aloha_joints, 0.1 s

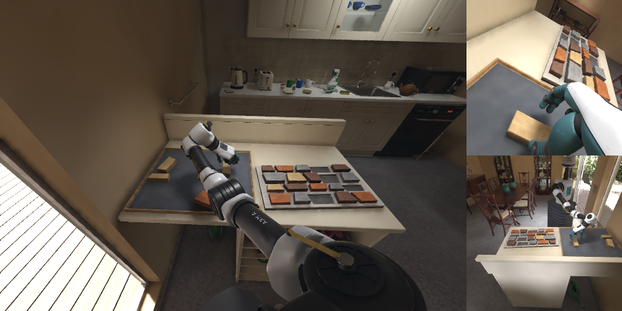R joints 58 7 43 -35 -109 118, 579 -419 952, 16 -13 -98, -64 -77 0, 53, tips 15 13 124, 23 81 125, 6 81 126, -10 40 66, -21 39 60. Torso joints 348. Base. Head -38 36. Camera 80 -58 1463, 62 -50 -61, -61 -79 2
[1.021, 0.126, 0.751, -0.606, -1.906, 2.065, 0.55, 0.015, 0.013, 0.124, 0.023, 0.081, 0.125, 0.006, 0.081, 0.126, -0.010, 0.040, 0.066, -0.021, 0.039, 0.060, 0.348, 0.000, 0.000, 0.000, -0.660, 0.626]

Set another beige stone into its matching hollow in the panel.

[1.004, 0.116, 0.723, -0.600, -1.874, 2.099, 0.56, 0.015, 0.012, 0.125, 0.024, 0.081, 0.125, 0.007, 0.082, 0.125, -0.010, 0.040, 0.066, -0.021, 0.039, 0.060, 0.348, 0.000, 0.000, 0.000, -0.658, 0.626]
